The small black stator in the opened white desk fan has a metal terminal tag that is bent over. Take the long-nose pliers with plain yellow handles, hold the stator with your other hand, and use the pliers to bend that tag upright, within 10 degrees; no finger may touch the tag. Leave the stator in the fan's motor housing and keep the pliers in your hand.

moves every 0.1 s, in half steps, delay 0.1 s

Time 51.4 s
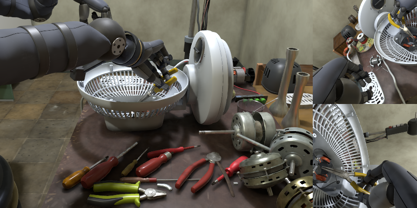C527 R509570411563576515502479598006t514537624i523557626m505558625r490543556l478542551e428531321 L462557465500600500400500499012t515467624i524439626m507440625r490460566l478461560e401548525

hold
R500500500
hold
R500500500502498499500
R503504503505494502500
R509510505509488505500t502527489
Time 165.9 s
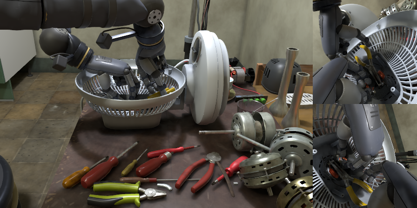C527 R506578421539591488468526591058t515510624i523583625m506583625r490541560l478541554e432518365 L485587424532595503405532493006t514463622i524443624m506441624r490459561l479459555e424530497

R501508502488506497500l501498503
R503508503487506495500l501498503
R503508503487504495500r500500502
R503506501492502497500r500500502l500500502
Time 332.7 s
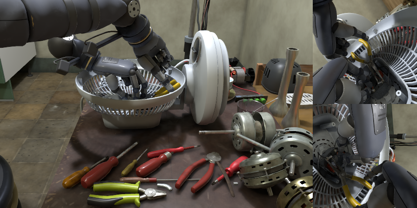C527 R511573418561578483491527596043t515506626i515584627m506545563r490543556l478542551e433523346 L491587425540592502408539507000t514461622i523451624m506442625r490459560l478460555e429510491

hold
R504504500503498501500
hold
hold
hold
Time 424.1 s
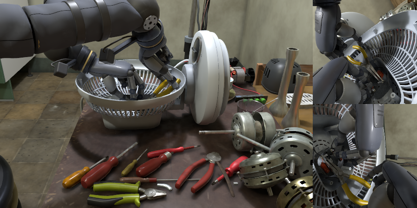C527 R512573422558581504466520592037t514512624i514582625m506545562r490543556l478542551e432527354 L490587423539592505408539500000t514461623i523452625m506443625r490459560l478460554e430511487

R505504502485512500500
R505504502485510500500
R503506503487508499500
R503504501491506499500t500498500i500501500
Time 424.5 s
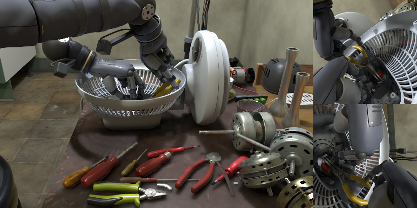C527 R513573422558581491473530592037t514512624i514582625m506545562r490543556l478542551e432524358 L490587423539592505408539500000t514461623i523452625m506443625r490459560l478460554e430511487

Ri500502500
R503504501
R503504501500500500500
hold
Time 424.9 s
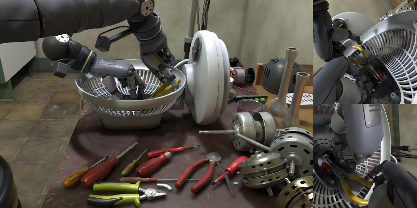C527 R513573422558580487475533591039t514510624i514583625m506545562r490543556l478542551e432524358 L490587423539592505408539500000t514461623i523452625m506443625r490459560l478460554e430511487

Rt501500500i501500500m500499505r500499502l501498502
Rt501501500m500499506r500498506l500499503
Rm500501507r500499504l500499504
Rm500500506r500499503l500499503
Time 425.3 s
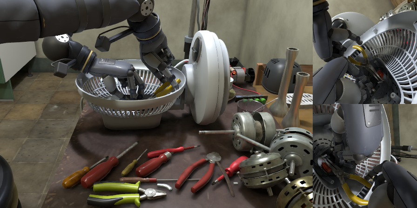C527 R513573422559580487475533591038t515510624i514583625m506544568r490541561l478541554e432524358 L490587423539592505408539500000t514461623i523452625m506443625r490459560l478460554e430511487

Rm500500505r500500502l501497504
R503504501498502501500m500499504l501498503
R503504503497502499500r500500502l501499503
R503504503r500500502
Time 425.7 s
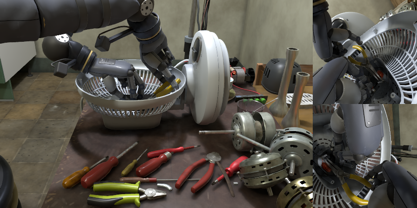C527 R513573422559580486476534591038t515511624i514583625m506544574r490541563l479538558e432524359 L490587423539592505408539500000t514461623i523452625m506443625r490459560l478460554e430511487

R505504502497502499500
Rr500500502l500500501e502490504
hold
hold
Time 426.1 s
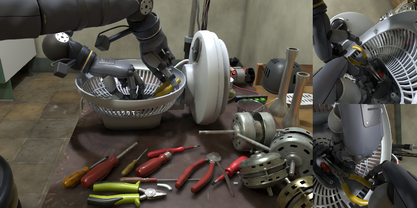C527 R513573422559579484477535591038t515511624i514584625m506543574r490541565l479538559e433522359 L490587423539592505408539500000t514461623i523452625m506443625r490459560l478460554e430511487

Rr500499501
hold
R502504499501498502500
Rt500504500i500496500
Rt500505500i500495500
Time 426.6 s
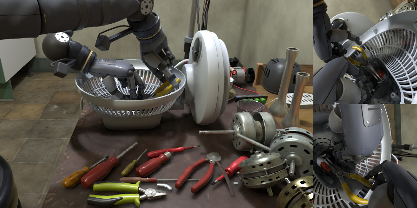C527 R513573422559579485476534591037t515511624i514583625m506543574r490540566l479538559e433522359 L490587423539592505408539500000t514461623i523452625m506443625r490459560l478460554e430511487

Ri501500500
Rt500501500i501499500
Rt500503500i501495500m500500499r500500498l500501499
Rm500500497r500500497l500501498
Ri500494500
Rm500500497r500500497l501500498
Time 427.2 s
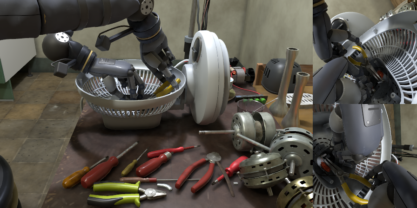C527 R513573422559579485476534591034t515513624i515582625m506544572r490540564l479539558e433522359 L490587423539592505408539500000t514461623i523452625m506443625r490459560l478460554e430511487

Rm500500497r500501498l500501498
Rt501504500
Rr499501499
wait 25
Rt500502500i500497500
Rt500501500i500499500
Rt500499500i500501500
Rt500498500i500502500
hold
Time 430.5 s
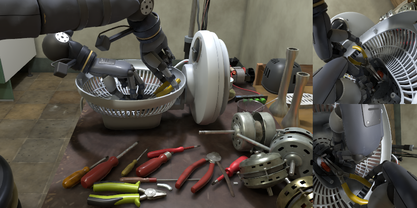C527 R513574422559579485476535591037t515512625i514583625m506544569r490541561l478540555e433522359 L490587423539592505408539500000t514461623i523452625m506443625r490459560l478460554e430511487

hold
hold
hold
R503502501
R503502501501500502500
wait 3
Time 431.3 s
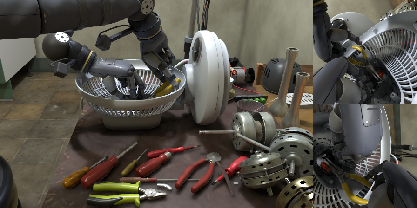C527 R513573422559580486476534591037t515512625i514584625m506544569r490541561l478540555e433522359 L490587423539592505408539500000t514461623i523452625m506443625r490459560l478460554e430511487

hold
R504504500502498499500i500499500m500500501r500500501
Rt500504500i501496500m500500506r500499505l501499504
Rt500505500i501495500
Rt500504500i501500500
Rt500501500i500498500m500500501
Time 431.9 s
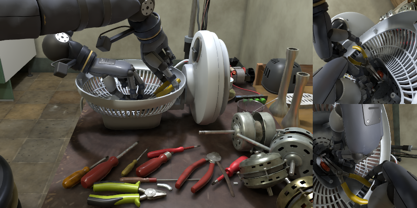C527 R513573422559580487475533591034t515513625i515582626m506543574r490540566l479539559e433523359 L490587423539592505408539500000t514461623i523452625m506443625r490459560l478460554e430511487

Rt500503500i500496500m500500498r500501498l500500498
Ri500495500m500500497r500500497
Rm500500497l500500497
Rt501504500i501495500m500500497r500500497
Rm500500497l500501498
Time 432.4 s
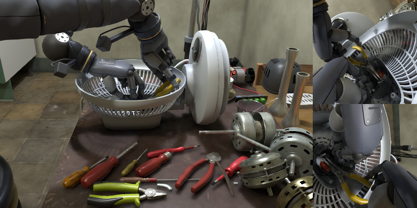C527 R513573422559580487475533591034t515514625i515582626m506544571r490540563l479539557e433523359 L490587423539592505408539500000t514461623i523452625m506443625r490459560l478460554e430511487

Rr500501498
Rt500504499
hold
hold
hold
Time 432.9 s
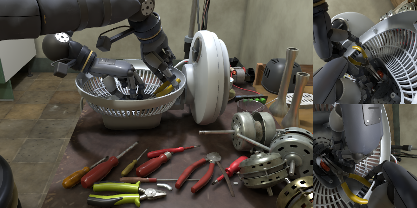C527 R513573422559580487475533591034t515514624i515581626m506544569r490541561l478540555e433523359 L490587423539592505408539500000t514461623i523452625m506443625r490459560l478460554e430511487

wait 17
Rt501502500i500497500
Rt500501500i500499500
Rt500499500i500501500
Rt500498500i500502500
hold
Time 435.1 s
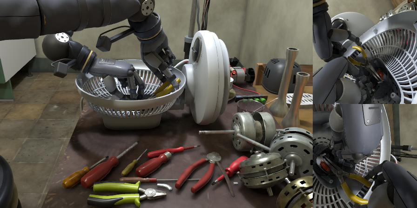C527 R513573422559580487475533591037t515512624i515584626m506544569r490541561l478540555e433523359 L490587423539592505408539500000t514461623i523452625m506443625r490459560l478460554e430511487

hold
Rt500499500i500499500m500500501r500500501l500500501
Rm500500503r500500502l500500502
R500504500498500501500m500500504r500499503
R500504500497502499500r500500502
Rr500500502
Rl501499501
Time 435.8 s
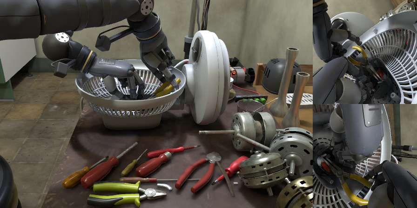C527 R513573422560579485476535591037t515511624i515583626m506543573r490540564l478540557e433523359 L490587423539592505408539500000t514461623i523452625m506443625r490459560l478460554e430511487

Rt500502500i500501500m500500502r500500502l501499502
Rt500505500l501499502
hold
Rt500504500
Rt500501500i500499500
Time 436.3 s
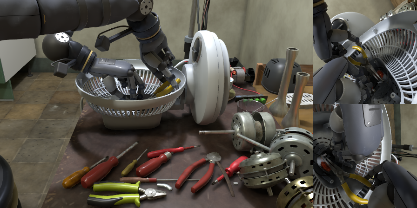C527 R513573422560579485476535591034t515514624i515584626m506543575r490540566l479539559e433523359 L490587423539592505408539500000t514461623i523452625m506443625r490459560l478460554e430511487

Rt500503500i500496500m500500498r500500498l500500499
Rm500500497r500500497l500500497
hold
Rt500503500i500496500m500500497r500500497
Rt500504500m500500497l500501498
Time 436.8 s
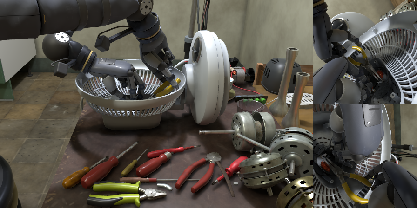C527 R513573422560579485476535591033t515515624i515583626m506544571r490540563l479539557e433523359 L490587423539592505408539500000t514461623i523452625m506443625r490459560l478460554e430511487

Rm500500497r500501498
Ri501496500
Rr500501499
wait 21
Rt501508499i500492499
R502502499503498501500t502513498i501487499m500501498r500501498l500500499
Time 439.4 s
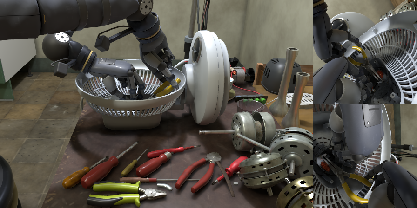C527 R513573422560579485477535591033t515516625i515583626m506544569r490541561l478540555e433523359 L490587423539592505408539500000t514461623i523452625m506443625r490459560l478460554e430511487

R501502497507496501500t502515498i501485499m500500497r500500497l500501498
R501502497510494502500t501516497i501485498
R503504497508494503500t501514497i501486498m500500497r500501497l501501498
R503506497507494501500i501485498l500501498
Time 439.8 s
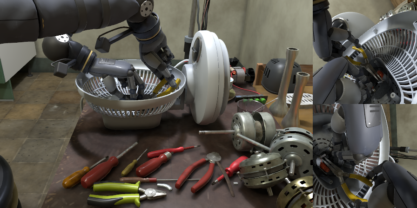C527 R513573422559580492473529592023t516523623i515578625m506544565r490542558l478541553e433524356 L490587423539592505408539500000t514461623i523452625m506443625r490459560l478460554e430511487

R502506495509496501500t500511498m500501498 L500528504
R502506495509496501500m500501498
R504506494508494503500
R505506496508494503500
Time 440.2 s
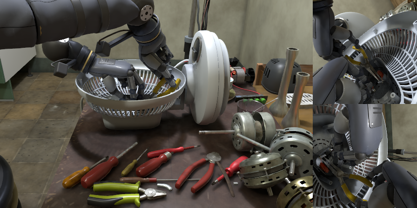C527 R512573422559580498470524592023t516523623i514577625m506545563r490543556l478542551e432525354 L490587423539592505408539500000t514461623i523452625m506443625r490459560l478460554e430511487

R505506496507494501500
R503506497505496502500
hold
hold
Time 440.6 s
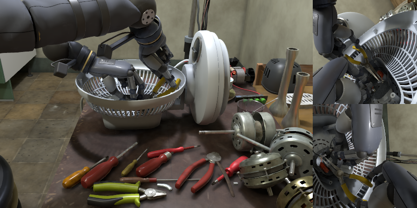C527 R512572422559581502468521592023t516523624i514577625m506545562r490543556l478542551e432526353 L490587423539592505408539500000t514461623i523452625m506443625r490459560l478460554e430511487

hold
hold
hold
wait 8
R503506497504498500500
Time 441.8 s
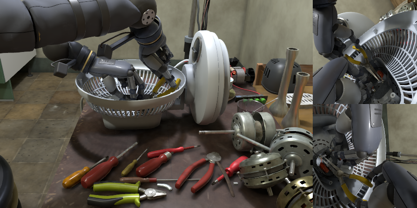C527 R512572422559581502468521592023t516523624i514577625m506545562r490543556l478542551e432526353 L490587423539592505408539500000t514461623i523452625m506443625r490459560l478460554e430511487

R503506497507496501500
R503506497507494501500
R503506497507494501500
R503506497508494503500
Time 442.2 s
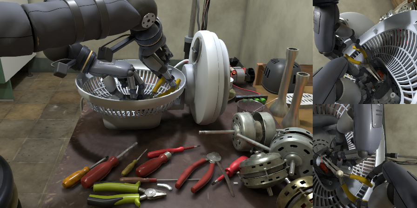C527 R512572421559580507465517592023t515523624i514577625m506545562r490543556l478542551e432528351 L490587423539592505408539500000t514461623i523452625m506443625r490459560l478460554e430511487

R503506497508494503500
R504504498510492502500t500509499i501491499r499501499
R502502499507494501500t499488503i499509502m500499509r500498507l501498506
R502502499507494501500t498485503i499512502r500498507
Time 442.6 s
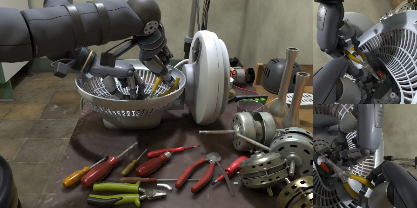C527 R512572421558581514461511591007t516533623i516565624m507545564r490543557l478542552e432529351 L490587423539592505408539500000t514461623i523452625m506443625r490459560l478460554e430511487

Rt499485502m500499507
Rt500495500i500502500l500500502
R503504501m500500504r500500502l500500502
hold
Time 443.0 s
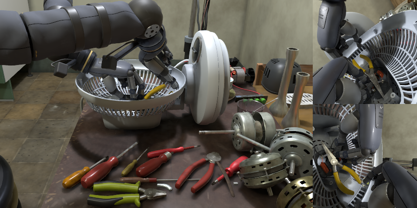C527 R512572421557580517459510591024t515520624i515574625m507544572r490541564l478540558e431530350 L490587423539592505408539500000t514461623i523452625m506443625r490459560l478460554e430511487

Rt500501500i500499500r500500502
Rl500499501
Rr500499501
hold
Ri500499500
R502502499t500505499i500495499m500500499l501500499
R499500498t500501500i500499500l501500500
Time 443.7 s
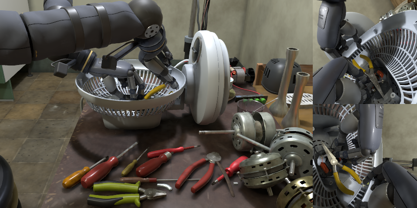C527 R512572421557580517460510591022t515521624i515572625m507544574r490540566l478539559e431530350 L490587423539592505408539500000t514461623i523452625m506443625r490459560l478460554e430511487

R497496499
R496494500
R495496498502500504500m500500501
R495498498505502507500i500499500
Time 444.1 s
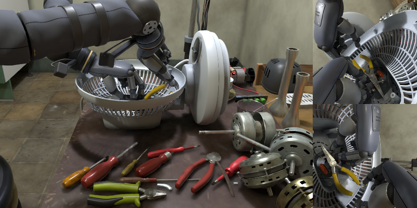C527 R510570421556581518460508591021t515522624i515572625m507544574r490540566l479539560e431530348 L490587423539592505408539500000t514461623i523452625m506443625r490459560l478460554e430511487

R496502502508502509500t500504499i500495499m499500500
R498504501510502513500t500502500i500497500
R496506502511502515500t500503500i500497500
R496506502513502514500t500500501
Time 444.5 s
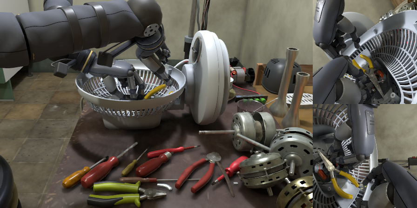C527 R509570421550584522461499592017t515524624i515569625m506543574r490540566l479539560e431531348 L490587423539592505408539500000t514461623i523452625m506443625r490459560l478460554e430511487

R496508502513504514500t500502500i500497500
R499508503512504512500t501507499i501492499m501500498r500501498l500500498
R499506503510502513500t500502500i500499500m500500501r500501500l499500500
R498506501510502513500t500506499i500495499m500500499r500500499l500500499
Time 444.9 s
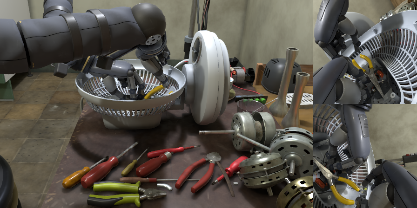C527 R508571421543586528463488592010t516528624i516564625m506543573r490540565l479539558e431532349 L490587423539592505408539500000t514461623i523452625m506443625r490459560l478460554e430511487

R496506502513502514500t499499500i499500500m500500502r500500501l500500501
R496508502513502514500t500504499i500494499m500500499r499500500l501500500
R497508503511504515500t500499500i500501500m500500501r500500501l500500501
R496508502510504513500t501505499i501495499m500500499r500500499l500500499
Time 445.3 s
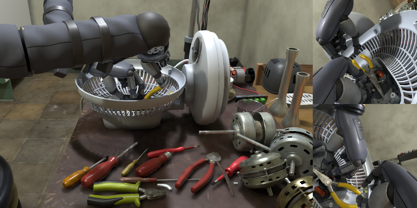C527 R506572422535587535467476591007t515530623i516562625m506543573r490540565l479539559e430534351 L490587423539592505408539500000t514461623i523452625m506443625r490459560l478460554e430511487

R498508501512502512500t500499501i500501501m500500501r500500501l500500501
R500508500512502512500t500504499i500495499m500500499r500500499l500500499
R500508504508502509500t499497501i499504501m500500501r500500501l500500501
R502510504505502507500
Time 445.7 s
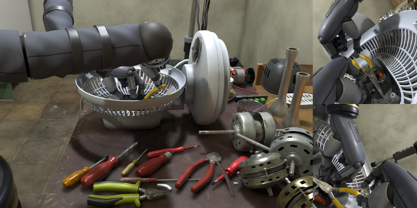C527 R505573423528586541471467590005t515532623i516560624m506543573r490540565l478539559e430535352 L490587423539592505408539500000t514461623i523452625m506443625r490459560l478460554e430511487

R502512506
R504514505
R506514504
R506512504
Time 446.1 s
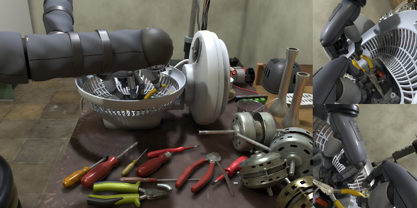C527 R505574424528586542472465589010t515529624i515564625m506543574r490540566l478539560e430535354 L490587423539592505408539500000t514461623i523452625m506443625r490459560l478460554e430511487

R506512504
R506514504
R506512504
hold
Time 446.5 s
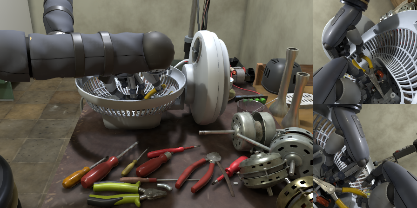C527 R506576424528586542472465589010t515529624i515564625m506543574r490540566l478539560e430534357 L490587423539592505408539500000t514461623i523452625m506443625r490459560l478460554e430511487

R503506503
hold
hold
hold
